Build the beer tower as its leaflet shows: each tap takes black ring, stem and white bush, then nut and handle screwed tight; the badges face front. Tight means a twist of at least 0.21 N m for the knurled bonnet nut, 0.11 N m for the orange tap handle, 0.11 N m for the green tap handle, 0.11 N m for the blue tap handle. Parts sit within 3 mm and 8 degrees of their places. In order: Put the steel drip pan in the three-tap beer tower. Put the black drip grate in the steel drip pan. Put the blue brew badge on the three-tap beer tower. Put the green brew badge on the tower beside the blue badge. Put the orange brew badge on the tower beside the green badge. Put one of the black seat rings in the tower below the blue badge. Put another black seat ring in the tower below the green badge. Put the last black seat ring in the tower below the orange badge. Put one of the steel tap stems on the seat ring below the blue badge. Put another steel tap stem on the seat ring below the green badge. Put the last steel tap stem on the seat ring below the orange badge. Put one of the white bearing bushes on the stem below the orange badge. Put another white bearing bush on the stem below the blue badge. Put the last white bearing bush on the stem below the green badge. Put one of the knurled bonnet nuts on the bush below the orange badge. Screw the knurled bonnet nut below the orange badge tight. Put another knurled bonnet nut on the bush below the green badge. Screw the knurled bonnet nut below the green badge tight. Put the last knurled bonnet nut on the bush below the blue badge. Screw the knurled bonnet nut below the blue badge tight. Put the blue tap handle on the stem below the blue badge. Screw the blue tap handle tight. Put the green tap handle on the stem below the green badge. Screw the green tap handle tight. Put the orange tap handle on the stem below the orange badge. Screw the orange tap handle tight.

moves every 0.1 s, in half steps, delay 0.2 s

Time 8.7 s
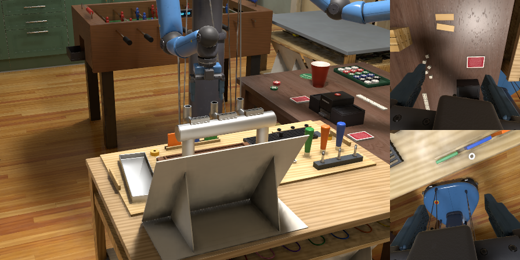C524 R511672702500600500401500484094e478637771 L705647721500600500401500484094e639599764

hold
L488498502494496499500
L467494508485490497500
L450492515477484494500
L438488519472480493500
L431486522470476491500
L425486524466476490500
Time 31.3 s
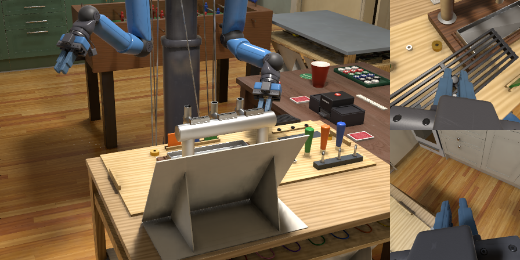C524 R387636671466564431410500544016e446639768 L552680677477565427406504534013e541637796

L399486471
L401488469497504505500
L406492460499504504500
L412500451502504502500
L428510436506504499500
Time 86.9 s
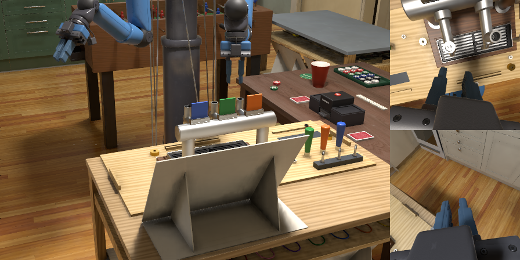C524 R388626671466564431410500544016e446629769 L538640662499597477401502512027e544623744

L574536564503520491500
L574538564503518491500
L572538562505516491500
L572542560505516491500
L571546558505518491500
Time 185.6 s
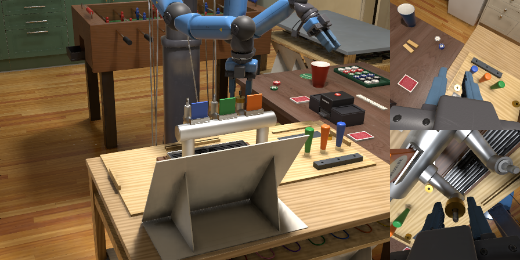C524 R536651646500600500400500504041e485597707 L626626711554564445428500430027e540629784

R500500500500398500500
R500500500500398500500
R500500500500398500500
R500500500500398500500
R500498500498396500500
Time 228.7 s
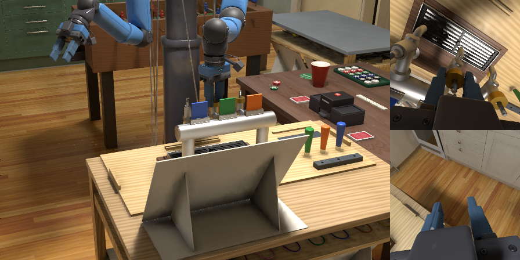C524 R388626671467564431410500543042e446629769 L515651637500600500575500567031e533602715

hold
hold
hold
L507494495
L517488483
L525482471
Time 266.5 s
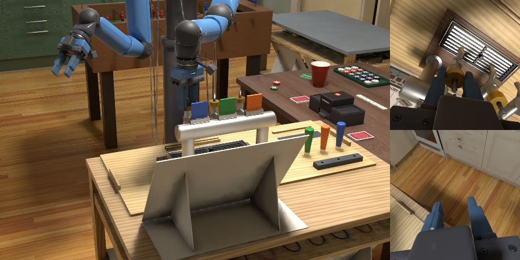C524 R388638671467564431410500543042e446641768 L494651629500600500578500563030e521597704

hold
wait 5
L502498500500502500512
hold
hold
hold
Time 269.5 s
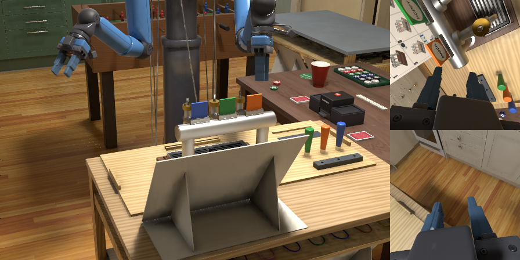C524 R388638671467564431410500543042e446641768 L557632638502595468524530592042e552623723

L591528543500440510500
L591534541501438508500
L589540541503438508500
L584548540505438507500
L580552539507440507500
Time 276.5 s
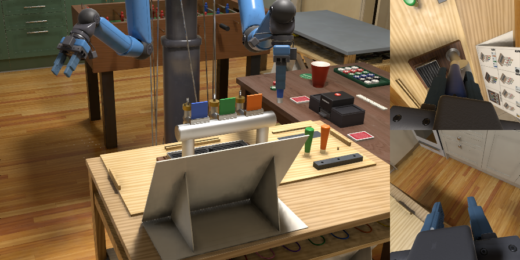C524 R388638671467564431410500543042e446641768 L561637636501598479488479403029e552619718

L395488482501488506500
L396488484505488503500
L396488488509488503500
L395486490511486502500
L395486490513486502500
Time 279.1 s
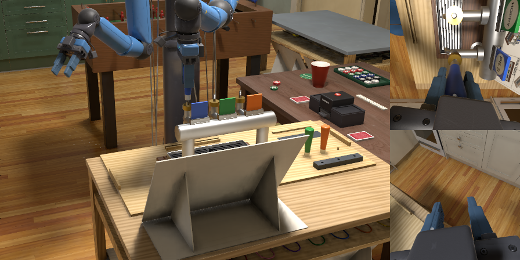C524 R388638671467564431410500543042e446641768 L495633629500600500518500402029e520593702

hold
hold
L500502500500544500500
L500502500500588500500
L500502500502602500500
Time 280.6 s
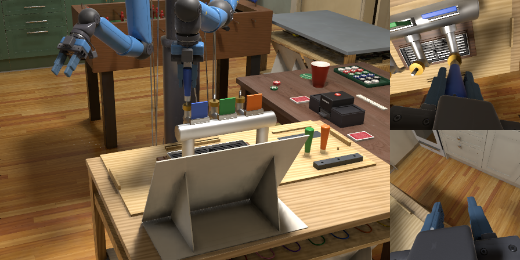C524 R388638671467564431410500543042e446641768 L494633629500600500403500523029e520593702

L498502500500604498500
L498502500500604500500
L498502500500602500500
L498502500500604498500
L498502500498604500500
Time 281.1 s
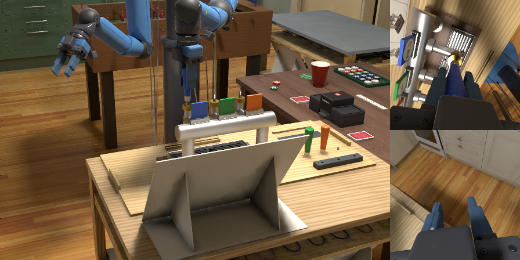C524 R388638671467564431410500543042e446641768 L494633629500600500465500594029e520593702

L498502502498602500500
L498502502500602500500
L498502502500604500500
L498502502498604500500
L498502502498604500500
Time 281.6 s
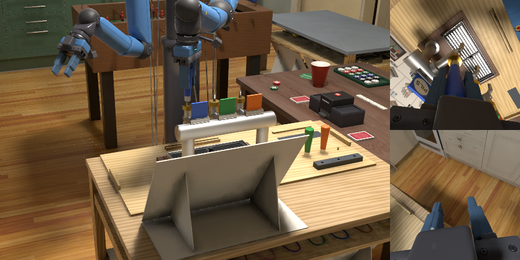C524 R388638671467564431410500543042e446641768 L494633629500600500558500581029e520593702

L498502502500596500500
L498502502500558500500
L498502502500520502500
hold
hold
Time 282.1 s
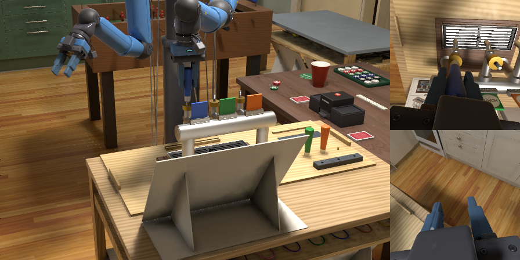C524 R388638671467564431410500543042e446641768 L495633629500600500598500519029e520593702

L500498500500500500500
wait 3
L500500500500500500510
L500500500500500500509
hold
hold
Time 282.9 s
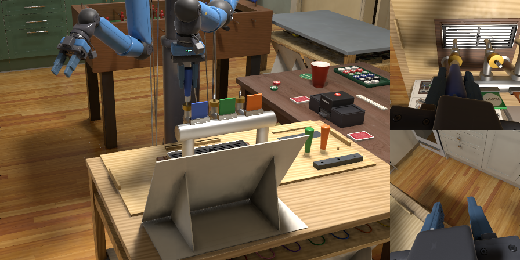C524 R388638671467564431410500543042e446641768 L494633629500600500598500518029e520593702

L500498500500496500500
L500500502498464500500
L498502502498422500500
L498502502500400500500
L500500502500394500500
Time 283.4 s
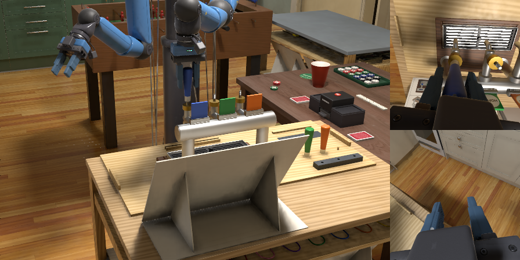C524 R388638671467564431410500543042e446641768 L495634629500600500593500538038e520594703

L500500500500394500500
L500500500500394500500
L500498500500394500500
L500500500500396500500
L500500500500396500500
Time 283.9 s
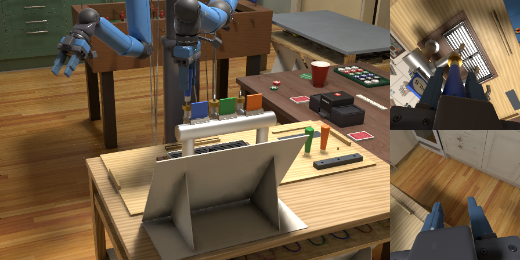C524 R388638671467564431410500543042e446641768 L494634629500600500518500598038e520594703

L500500500500394500500
L500498500500394500500
L500498500500394500500
L500500502500394500500
L500500502500396500500
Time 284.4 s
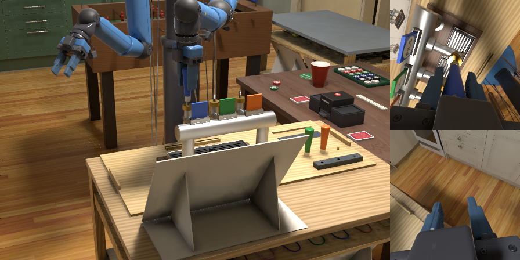C524 R388638671467564431410500543042e446641768 L494634629501600500427500568038e520593702

L500500500500396500500
L500498500500394500500
L500498500498394500500
L500498500498394500500
L500500500500394500500
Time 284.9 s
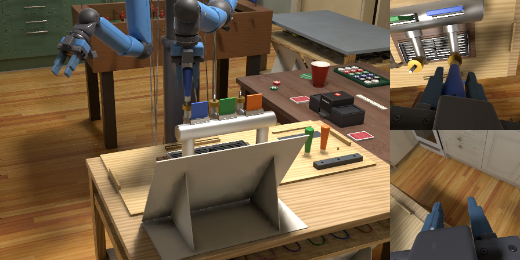C524 R388638671467564431410500543042e446641768 L494634629501600500403501474038e520593702

L500500500500396502500
L500500500500396500500
L500500502500394500500
L500498502500394500500
L500500500500394500500
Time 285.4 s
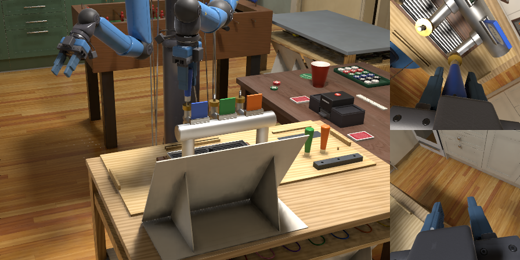C524 R388638671467564431410500543042e446641768 L494634629500600500470501405038e520593702

L500500500500394500500
L500498500500398500500
L500498500500432500500
L500500500500472500500
hold
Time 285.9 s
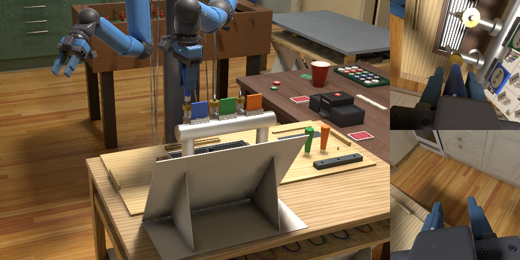C524 R388638671467564431410500543042e446641768 L494634629500600501561500421038e520593702

hold
L500498500498502500485
hold
L500500502500500500500
hold
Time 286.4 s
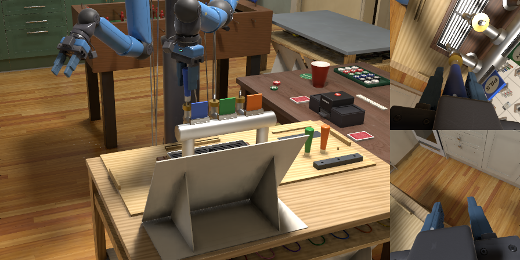C524 R388638671467564431410500543042e446641768 L494634629500600500565500424037e520593702

L500500502500504500500
L500500502500536500500
L500500502500578500492
L500500502500600500500
L500500502500604500500
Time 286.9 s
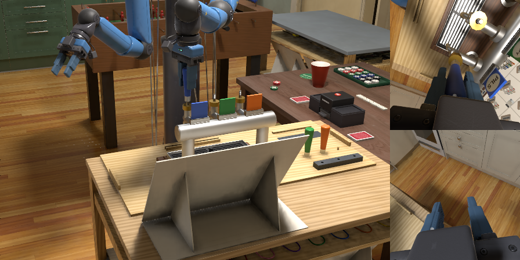C524 R388638671467564431410500543042e446641768 L494634629500600500549500413029e520593702

L500500500500606500500
L500500500500606500500
L500500500500606500500
L500500500500606500500
L500500500500606500500
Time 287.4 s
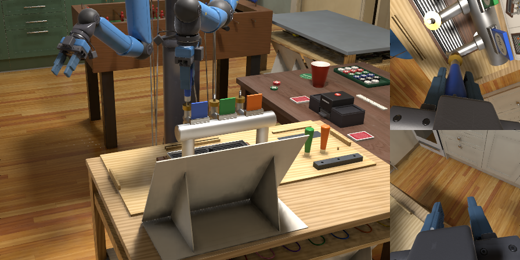C524 R388638671467564431410500543042e446641768 L494634629500600500453500412029e520593702

L500500500500606500500
L500500500500606500500
L500500500500606500500
L500500500500604500500
L498500500500606500500
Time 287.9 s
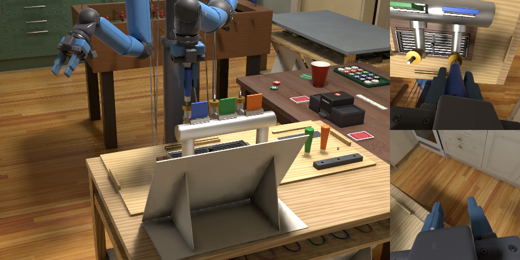C524 R388638671467564431410500543042e446641768 L494634629500600500400500493029e520593702

L498500500500606500500
L498500500500606500500
L498500500500606500500
L498500500500606500500
L498500500500606500500
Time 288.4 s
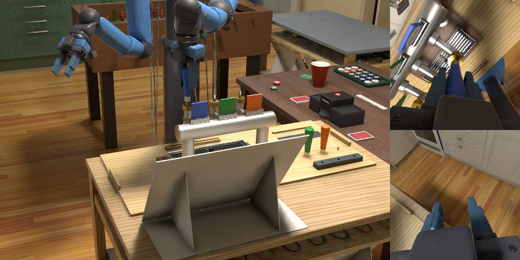C524 R388638671467564431410500543042e446641768 L495634629501600500441500580029e520593702

L498500500500606500500
L498500500500604500500
L498500500500604500500
L498500500500606500500
L498500502500606500500
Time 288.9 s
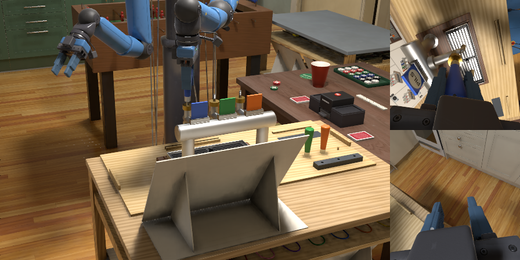C524 R388638671467564431410500543042e446641768 L495634629500600500536500593029e520593702

L498500502500606500500
L498500502500604500500
L498500502500570500500
L498500502500526500500
hold
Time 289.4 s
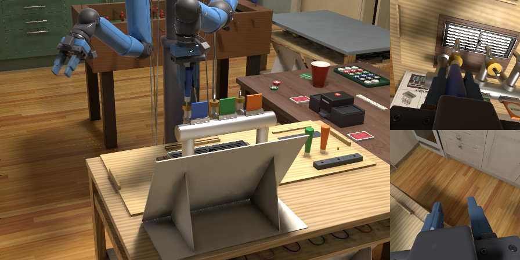C524 R388638671467564431410500543042e446641768 L494634629500600500597500523029e520593702

hold
L498500502500500500510
L498500502500500500509
hold
hold
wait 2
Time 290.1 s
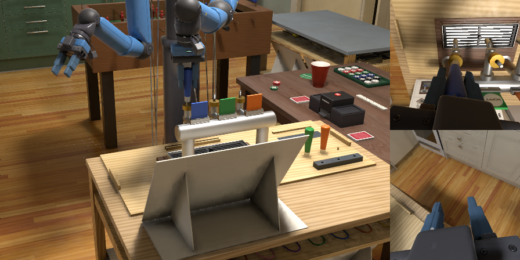C524 R388638671467564431410500543042e446641768 L494634629500600500598500518038e520594702

L502500500500482500500
L502500500500442500500
L500500500500408500500
L500500500500396500500
L500498500500394500500
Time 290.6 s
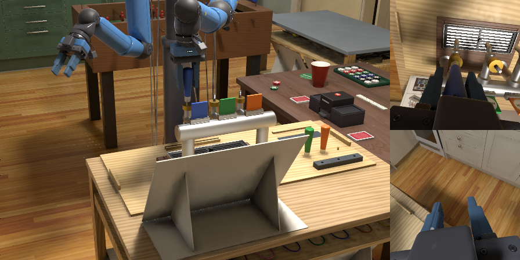C524 R388638671467564431410500543042e446641768 L494634629500600500589500546038e520594703

L500498500500394500500
L500500500500396500500
L500500500500394500500
L500500502500394500500
L500498502500396500500
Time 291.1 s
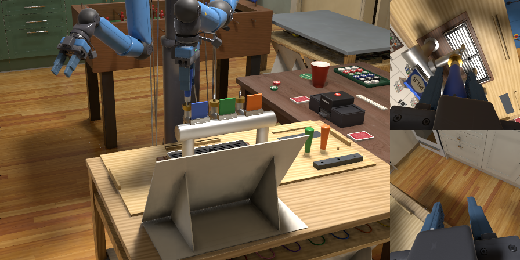C524 R388638671467564431410500543042e446641768 L494634629500600500509500600038e520593702

L500498500500396500500
L500500500500394500500
L500500500500394500500
L500500500500394500500
L500498500500394500500
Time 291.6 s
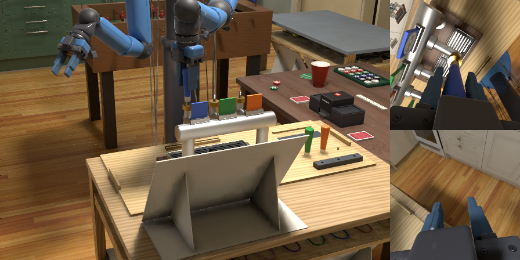C524 R388638671467564431410500543042e446641768 L494634629500600500421500561038e520593702

L500498502500396500500
L500498502500396500500
L500500500500394500500
L500500500500394500500
L500500500498394500500
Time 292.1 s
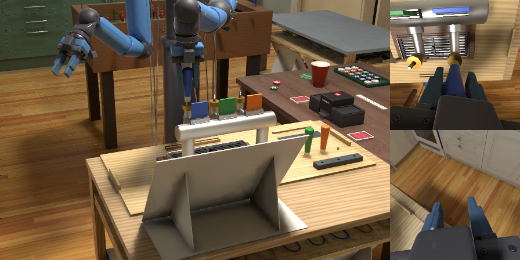C524 R388638671467564431410500543042e446641768 L494634629501600500406501466038e520593702

L500500500498394500500
L500500500500396500500
L500498502500396500500
L500498500500394500500
L500500500500394500500
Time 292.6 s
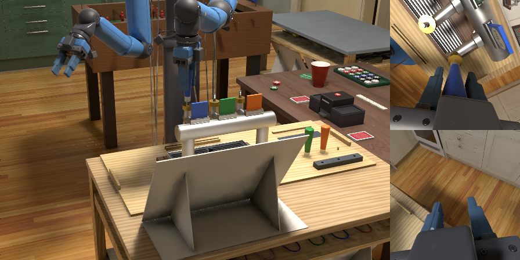C524 R388638671467564431410500543042e446641768 L494634629500600500489500401038e520593702

L500500500500394500500
L500500500500412500500
L500498500500452500500
hold
hold
